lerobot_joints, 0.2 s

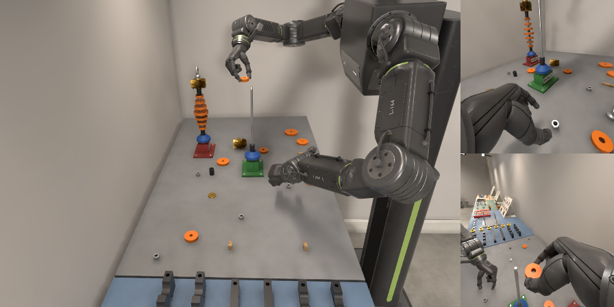R joints 56 57 -52 116 100 -61 21, 439 -106 343, -37 44 -82, 77 64 0, 16, tips 13 19 104, 12 58 106, 6 37 56, -9 35 49, -18 34 45. L joints 19 56 -72 114 47 -20 36, 310 76 54, -29 -50 -82, -86 51 0, 26, tips 12 -12 104, 13 -66 106, 6 -36 62, -8 -33 55, -18 -33 50. Torso joints 840. Base. Camera 412 975 663, 7 -87 -49, -100 -5 -4
{"right_j1.pos": 56.3, "right_j2.pos": 57.4, "right_j3.pos": -52.3, "right_j4.pos": 116.1, "right_j5.pos": 99.8, "right_j6.pos": -60.6, "right_j7.pos": 20.7, "right_grip.pos": 19, "right_thumb_x.pos": 13.4, "right_thumb_y.pos": 19.4, "right_thumb_z.pos": 104.3, "right_index_x.pos": 12.1, "right_index_y.pos": 58.4, "right_index_z.pos": 105.5, "right_middle_x.pos": 5.5, "right_middle_y.pos": 36.9, "right_middle_z.pos": 55.5, "right_ring_x.pos": -8.7, "right_ring_y.pos": 35.2, "right_ring_z.pos": 49.4, "right_little_x.pos": -17.9, "right_little_y.pos": 34.2, "right_little_z.pos": 44.9, "left_j1.pos": 19.4, "left_j2.pos": 55.5, "left_j3.pos": -71.9, "left_j4.pos": 114.4, "left_j5.pos": 46.9, "left_j6.pos": -20.1, "left_j7.pos": 36.3, "left_grip.pos": 33, "left_thumb_x.pos": 12.5, "left_thumb_y.pos": -12.2, "left_thumb_z.pos": 104.2, "left_index_x.pos": 12.7, "left_index_y.pos": -66.0, "left_index_z.pos": 105.6, "left_middle_x.pos": 5.6, "left_middle_y.pos": -36.5, "left_middle_z.pos": 61.8, "left_ring_x.pos": -8.4, "left_ring_y.pos": -33.4, "left_ring_z.pos": 55.2, "left_little_x.pos": -18.0, "left_little_y.pos": -32.6, "left_little_z.pos": 50.1, "t1.pos": 840.5, "forward.pos": 0.0, "left.pos": 0.0, "turn_left.pos": 0.0}

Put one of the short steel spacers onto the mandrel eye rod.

{"right_j1.pos": 56.4, "right_j2.pos": 57.2, "right_j3.pos": -52.6, "right_j4.pos": 117.0, "right_j5.pos": 99.0, "right_j6.pos": -60.3, "right_j7.pos": 21.9, "right_grip.pos": 1, "right_thumb_x.pos": 13.8, "right_thumb_y.pos": 25.0, "right_thumb_z.pos": 103.3, "right_index_x.pos": 13.0, "right_index_y.pos": 51.9, "right_index_z.pos": 104.4, "right_middle_x.pos": 5.5, "right_middle_y.pos": 37.1, "right_middle_z.pos": 55.1, "right_ring_x.pos": -8.8, "right_ring_y.pos": 35.1, "right_ring_z.pos": 48.8, "right_little_x.pos": -17.4, "right_little_y.pos": 34.2, "right_little_z.pos": 45.1, "left_j1.pos": 18.6, "left_j2.pos": 54.8, "left_j3.pos": -71.5, "left_j4.pos": 114.0, "left_j5.pos": 45.8, "left_j6.pos": -20.2, "left_j7.pos": 36.8, "left_grip.pos": 31, "left_thumb_x.pos": 12.5, "left_thumb_y.pos": -14.3, "left_thumb_z.pos": 104.7, "left_index_x.pos": 12.7, "left_index_y.pos": -64.1, "left_index_z.pos": 105.6, "left_middle_x.pos": 5.6, "left_middle_y.pos": -36.4, "left_middle_z.pos": 61.1, "left_ring_x.pos": -8.4, "left_ring_y.pos": -33.5, "left_ring_z.pos": 54.6, "left_little_x.pos": -17.8, "left_little_y.pos": -32.7, "left_little_z.pos": 50.0, "t1.pos": 840.4, "forward.pos": 0.0, "left.pos": 0.1, "turn_left.pos": 0.0}
